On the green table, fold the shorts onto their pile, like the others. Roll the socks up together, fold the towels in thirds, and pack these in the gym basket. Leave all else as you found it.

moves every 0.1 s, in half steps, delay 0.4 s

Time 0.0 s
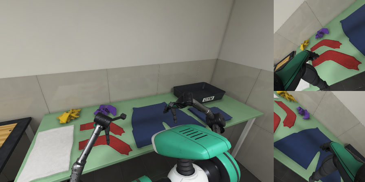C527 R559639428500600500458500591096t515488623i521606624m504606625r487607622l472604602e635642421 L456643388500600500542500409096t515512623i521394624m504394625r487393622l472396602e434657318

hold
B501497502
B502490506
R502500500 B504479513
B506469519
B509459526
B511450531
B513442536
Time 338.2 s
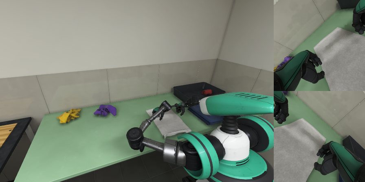C527 R599675489499600501459498591022t516530623i521566625m504569625r487569622l472572609e694644453 L550675471499600502527502404021t515469623i521434625m504431625r487430622l472429609e500643382

R480526562 L483526560502498500500
R484544548 L484544548
R489554535e482514501 L486554536
R493546521 L491548521
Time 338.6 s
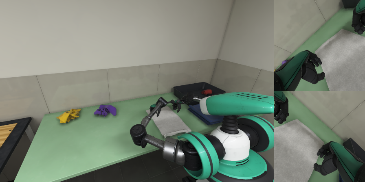C527 R595676503499600502459498591029t515525624i521569626m504569626r487569622l472572609e687645455 L546676485500600501527501404029t515475625i521431626m504431626r487430622l472429609e505643389

R496528512502502500500 L496530512
R497514504 L499512504
R500504500
hold
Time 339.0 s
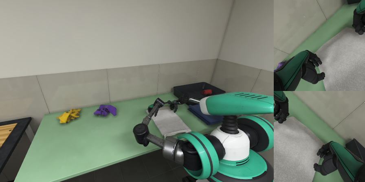C527 R592685512499600502459498591029t515525624i521569626m504569626r487569622l472572609e681647456 L543685494500600502528502404029t515475625i521431626m504431626r487430622l472429609e509646394

hold
hold
R500504500 L500506500
R500512500 L500516500
R500516498 L500520498
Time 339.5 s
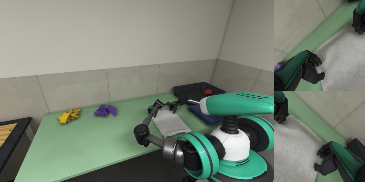C527 R592688513499600502459497591029t515525624i521569626m504569626r487569622l472572609e680648456 L543688495500600502528502404029t515475625i521431626m504431626r487430622l472429609e510648395

R498512498 L500514498
R500508498 L498506500
R500508500 L498508500
R500508500i501500500
Lt500501500
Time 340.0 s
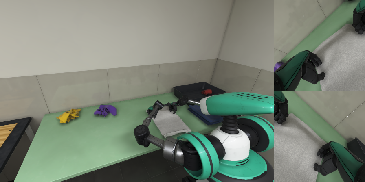C527 R592690513499600502460498591029t515525624i521569626m504569626r487569622l472572609e680649456 L543690495500600502528502404029t515475625i521431626m504431626r487430622l472429609e510649394

Rm500500499
Rt500499501 L500508500
Lt500502500i500501499m500500499
Ri500500499
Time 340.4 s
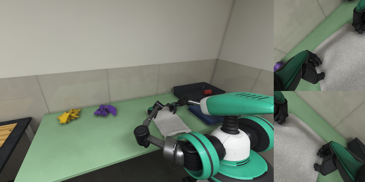C527 R592690513499600503460497591028t515525624i521569626m504569626r487569622l472572609e680649456 L543691495500600502528502404029t515474624i521431626m504431626r487430622l472429609e510649394

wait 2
Lt501498500r500505500l500504500
Rt500502500i500500501m500499501r500497500l500497500 Lt501491498i500504499m500502500
Rt500505500i500498501m500496501r500495500l500495500 Lt502479494i500510498m500505499
Ri500496500r500495500l500495500 Lt503469488i499516496m500508498l500502500
Rt501505500i500495500m500495500r500495500l500494500 Lt503474489i499515496m500508498r500502500l500502500
Rt501505500i500495500m500494500r500495500l500494500 Li500512496m500507499r500504500l500504500
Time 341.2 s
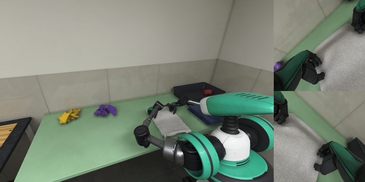C527 R592690513499600502460497591028t515526624i521569625m504569625r487569622l472572609e680649456 L543691495500600502528502404028t515474624i521432625m504431625r487433622l472431609e510649394

R500506500t501505500i500495500m500494500r500494500l500494500 L498504502t503482491i500514495m500506498r500504500l500504500
Rt500505500i500495500m500494500r500494500l500494500 L498506502t503481491i499515495m500507498r500504500l500504500
Rt500506500i500495500m500494500r500494500l500494500 Ll500503500
Rt500506500i500495500m500494500r500494500l500494500 Lt502480490i499517494m501507498r500502500l500503500
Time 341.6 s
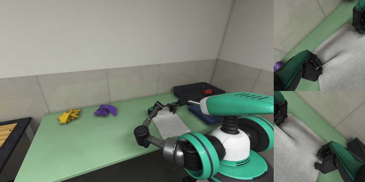C527 R592690513499600502459497591019t515530625i521565625m504564626r487562622l472564609e680649456 L543691495500600502528502404002t516455619i520439624m504438623r487436622l472434609e510650394

Rt500506500i500495500m500494500r500494500l500494500 L498508500m501507498r500502500
R500508502t500507500i500495500m500494500r500494500l500494500 Lt503479489i500518494r500502500l500502500
Rt500509499i500494500m500493499r500495500l501495500 Lm500507498
Rt501504499i500493499m500493499 Li500519493r500502500l500501500
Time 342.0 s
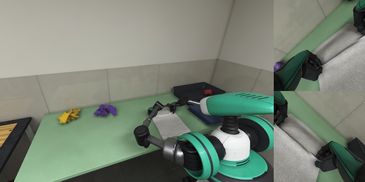C527 R592690513499600503460497591007t515535625i521558626m504556626r487555622l472557610e680649456 L543691495500600503528503404000t516455620i520439624m504440623r487441622l472439609e510650394

R502508500i500492498m500498498 Lt503478488i499519493m500508497l500502500
Rt502521493i499489496m501493496 L500508500t503477488
Rt504535486i498484493m501490495 Li498519493r500501500
Rt505545478i497479489m501486493
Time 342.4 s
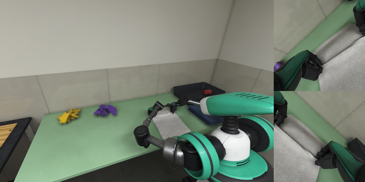C527 R592690513499600503459497591002t514537626i522554627m504553627r487548622l472550610e680649456 L543691495499600503528503404000t517455620i521439625m504441624r487443622l472441609e510650394

Rt505543478i495479490 Li500520492m501508497r500501500l500501500
Ri493480490 L498508500t503476487
hold
Lt502476487i498520492m500508497r500501500
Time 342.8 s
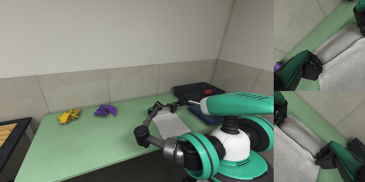C527 R592690513499600503459497591000t515538626i526551626m504552627r487547622l473549610e680649456 L543691495500600503528503404000t516455621i520439625m504442624r487445622l472443609e510650394

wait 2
Li497521492l500501500
hold
L500506500t502475487m500509497r500501500
Lm500509496
L500508500t502474486i497521491l500501500
